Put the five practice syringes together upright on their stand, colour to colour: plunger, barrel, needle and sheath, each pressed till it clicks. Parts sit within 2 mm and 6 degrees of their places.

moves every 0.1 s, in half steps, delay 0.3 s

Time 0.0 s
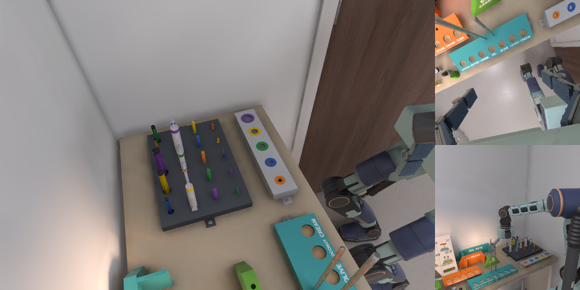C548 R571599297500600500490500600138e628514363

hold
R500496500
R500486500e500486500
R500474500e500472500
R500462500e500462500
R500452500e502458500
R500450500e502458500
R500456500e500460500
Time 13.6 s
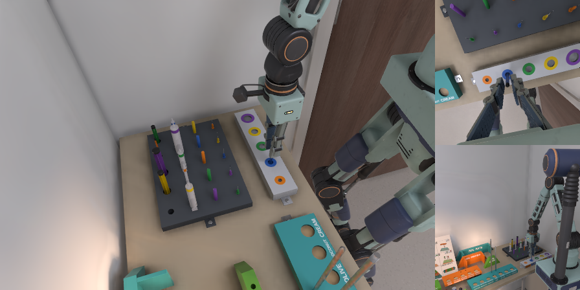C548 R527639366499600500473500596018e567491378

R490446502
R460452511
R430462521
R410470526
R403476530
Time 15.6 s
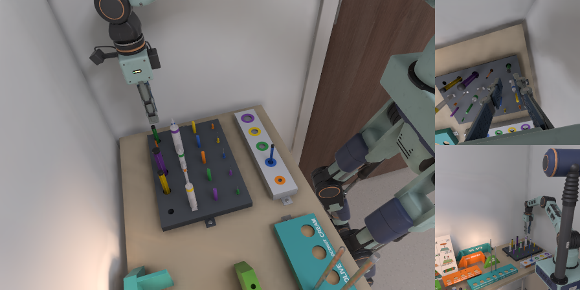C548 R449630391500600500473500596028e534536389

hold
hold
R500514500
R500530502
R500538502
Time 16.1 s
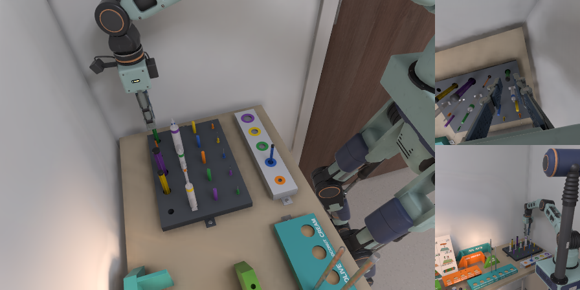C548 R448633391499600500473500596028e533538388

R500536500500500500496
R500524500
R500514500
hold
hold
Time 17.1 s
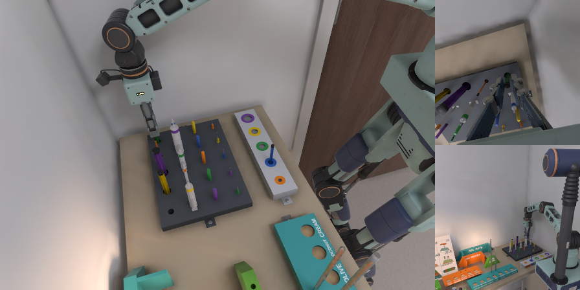C548 R448642391499600500473500596011e532543389

hold
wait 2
R500480500
R502458500
R506438500
R516432498500502500500
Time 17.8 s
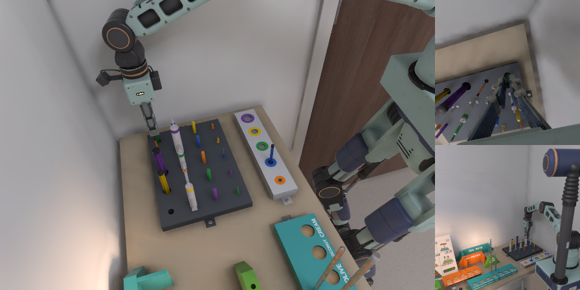C548 R448641391499600500473500596010e532542389

R548438493500506498500
R582452489500508498500
R602468488500510500500e564388507
R608480488500512498500e568402505
R610492486500512496500
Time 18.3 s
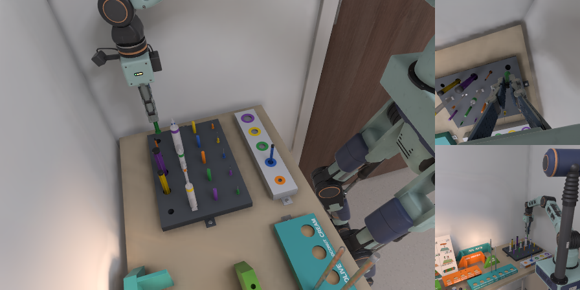C548 R455626390499600500476500597010e540522389

R610498484500510496500
R612502486500510498500
R610506486500512498500
R610512486500512498500
R608518486500512496500
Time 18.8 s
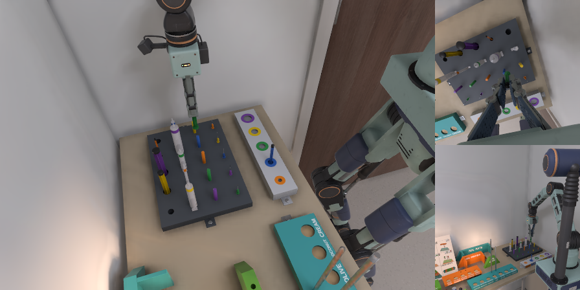C548 R487622386498600500487499599010e558499388

R604526488498510496500
R596532488498510498500
R574538491500508498500
R552540493500504498500
R528536497500502498500
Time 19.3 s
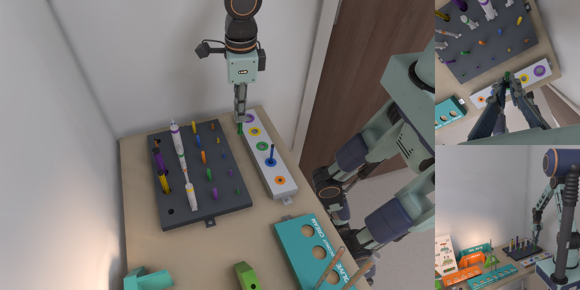C548 R516628382498600500498500600010e571489385

R508526500
R500514498
hold
hold
hold
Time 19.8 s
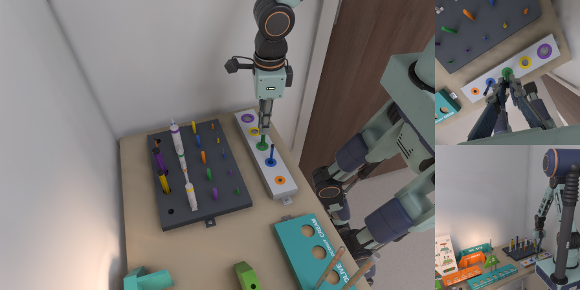C548 R523636381500600500500500600010e568491384

R500502502
R500506502500498500500
R500508500500486500500
R498508498500472500500
R498504500500464500500
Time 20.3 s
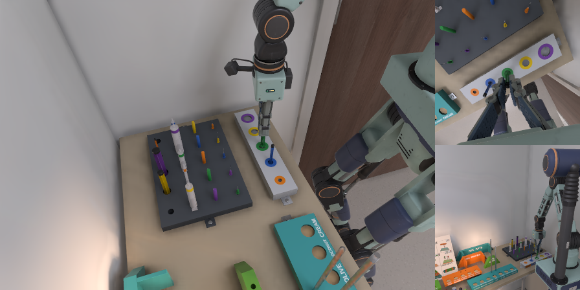C548 R523637381499600500498500600010e568491384

R500502500500466500500
R500500500500478500500
hold
R500500500
hold
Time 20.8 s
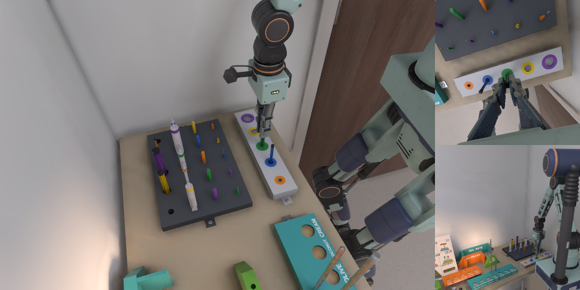C548 R523638381500600500472500596010e567492386

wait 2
R500508500
R502516500
R500518500
R502520500
hold
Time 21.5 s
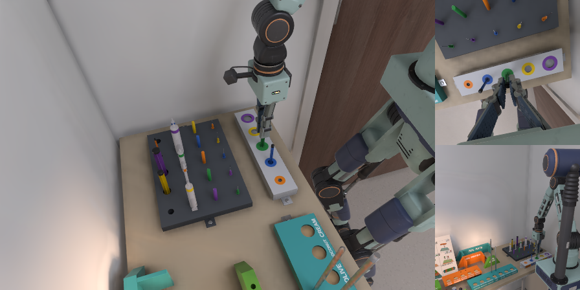C548 R523639381500600500473500596010e566492386

hold
R500512500
R500502500500500500511
R500500500
hold
hold
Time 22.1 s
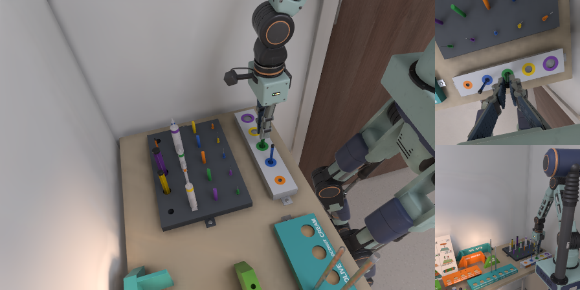C548 R523639381499600500472500596012e566492386

hold
hold
R500482502500500500507
R500462500
R498448500
R490446500
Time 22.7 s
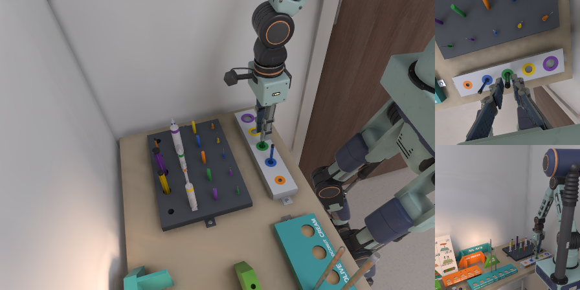C548 R523636381499600500472500596026e567491386

R462452497
R432462495
R410472494
R400478492
R398484492
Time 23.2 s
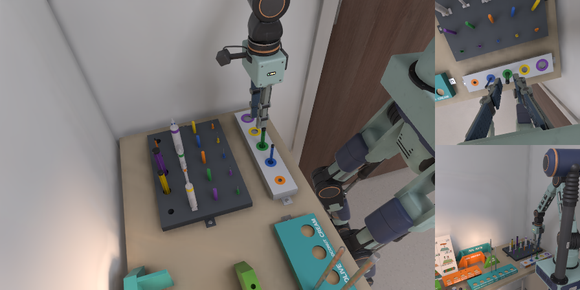C548 R515624381499600500472500596028e573488386

R394486492e444544507
R392490494
R392496494
R394502492
R394508492
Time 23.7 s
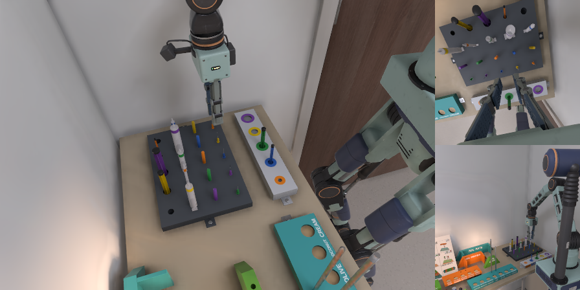C548 R487619379500600500472500596028e558499387

R398516494
R404526494
R424536495
R450542495
R474534498
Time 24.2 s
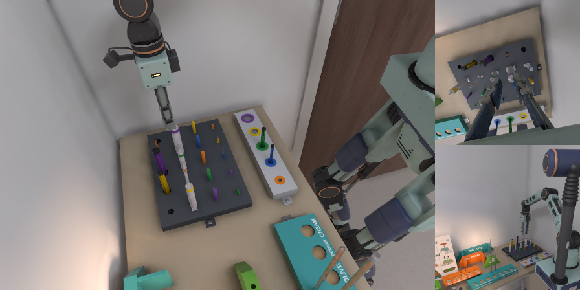C548 R459622377501600500472500596028e540521384

R488524498
hold
R500504500
hold
R500500500
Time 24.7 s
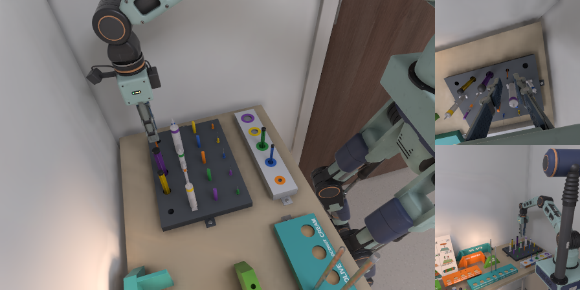C548 R452630376500600500472500596028e535531383

R500502500
R500514500
R500528500
R500538500
R500536500500500500488
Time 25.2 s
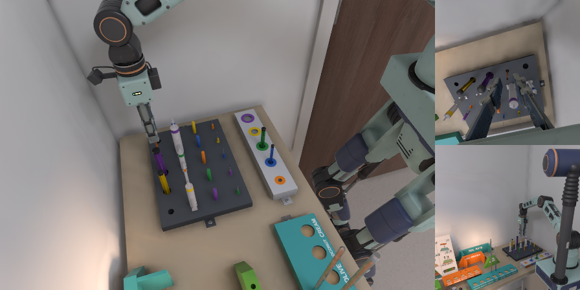C548 R452631376499600500472500596028e535531383

R500526500
R498512500
R500504500
hold
hold
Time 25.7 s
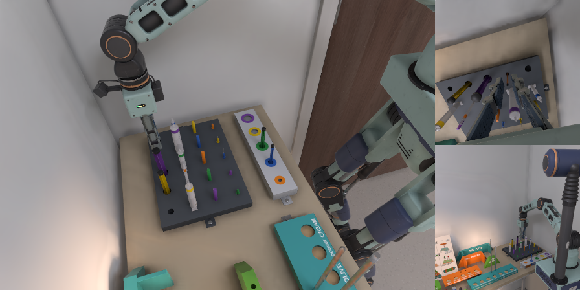C548 R452639376500600500472500596016e533536383

R500500500500500500484
hold
hold
hold
hold
hold
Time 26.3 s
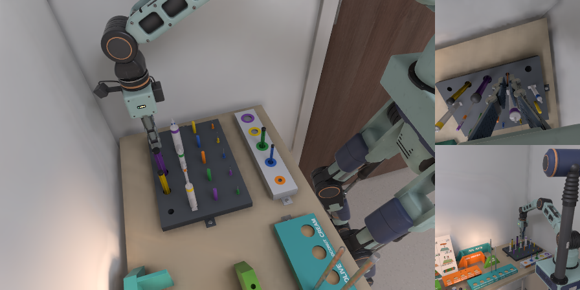C548 R452639376499600500472500596003e533536383

hold
hold
R500482500
R500462500
R504442500
R512436498500502500500
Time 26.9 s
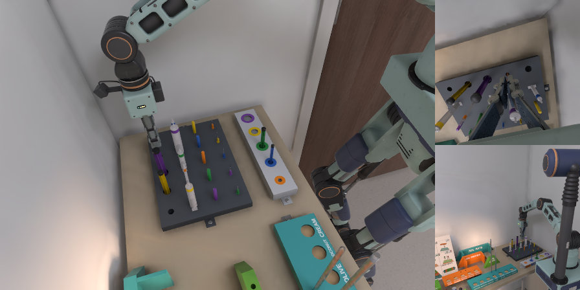C548 R452639376500600500472500596002e534535383

R538442487500504500500
R568456479500506500500
R590470472500508500500
R598482472500510498500
R599492470500510496500
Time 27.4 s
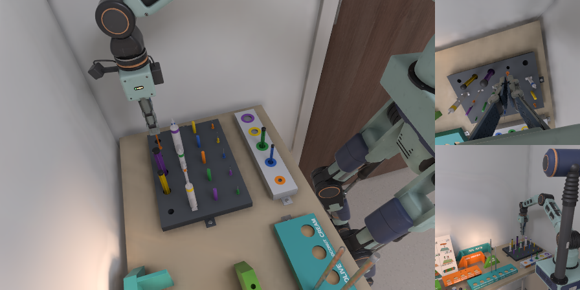C548 R460623374498600500475499597002e541519383

R599498470500510496500
R599502470500510498500
R599506470500510498500
R599508470500510498500
R599510470500510498500e546464491
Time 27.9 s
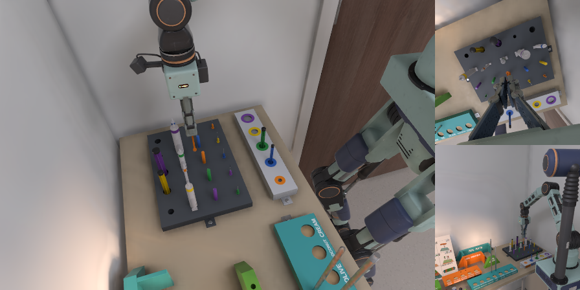C548 R484621366499600500483499599002e557499379

R597514470500510498500
R596518472498510498500
R594522472498510498500
R588526474500508498500
R570528479500506498500
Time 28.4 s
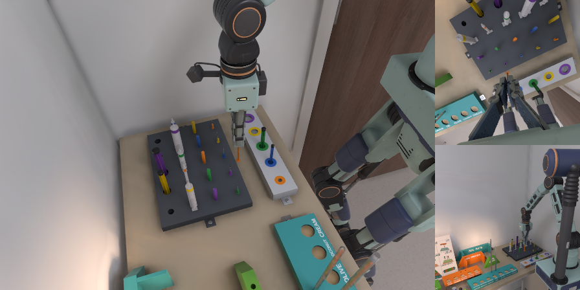C548 R514625357498600500494500600002e570489375

R552528485500506498500
R530524491
R514520496
hold
R502504500
